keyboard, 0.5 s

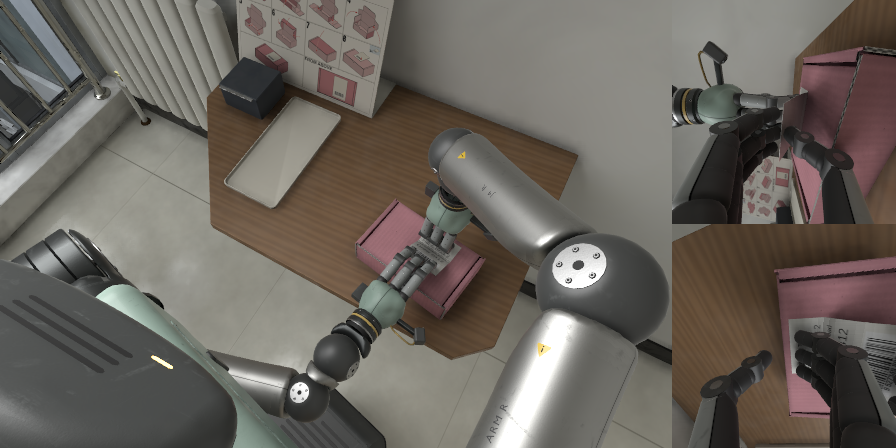R 175 823 415, 7 99 8, -65 10 -75, 26, tips 0 -23 145, 23 21 146, 0 21 146, -23 21 146. L 108 802 333, 65 12 75, -8 99 -9, 0, tips 0 9 144, 23 -13 147, 0 -9 144, -23 -14 146. Base. Camera 913, -5 88 47, 100 6 0

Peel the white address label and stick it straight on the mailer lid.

L> z23 thumb 0 16 1 index 0 -6 0 middle 0 -9 1 ring 0 -5 0
